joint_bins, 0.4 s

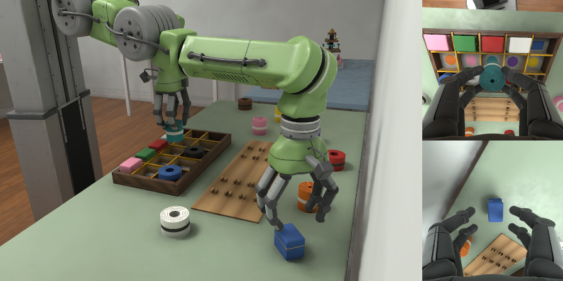R joints 25 29 36 24 146 107 -83, 584 -435 81, 1 0 -100, -91 -40 -1, 60, tips 19 -38 146, 18 38 147, -18 38 146, -18 -38 147. L joints -54 -40 80 64 47 -130 -4, 281 -74 115, 0 0 -100, 26 97 0, 29, tips 18 22 147, 18 -23 146, -18 -23 146, -18 22 146. Torso joints 828. Base. Camera 533 -980 439, -15 91 -38, 99 15 -3

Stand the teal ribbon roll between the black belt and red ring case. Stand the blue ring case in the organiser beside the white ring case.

128 132 124 126 129 126 129 122 128 128 128 128 128 128 128 128 128 128 128 128 129 130 127 126 128 128 127 29 128 128 128 128 128 128 128 128 128 128 128 128 128 127 128 128
